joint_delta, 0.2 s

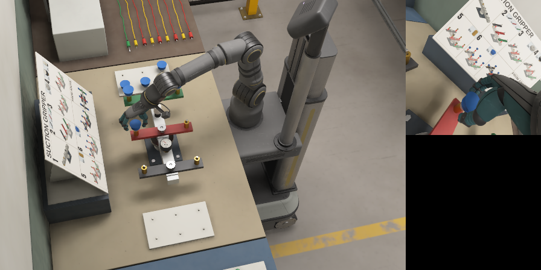R joints -33 3 -15 95 -16 47 28, 512 123 975, 2 1 -100, 100 -5 2, 46, tips 12 10 105, 20 69 105, 6 69 105. Torso joints 390. Base. Camera 602 1211 2491, -17 -54 -82, -97 23 5

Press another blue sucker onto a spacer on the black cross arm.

R501498501479505522492499t500500500i500501500m500500500 B500500500
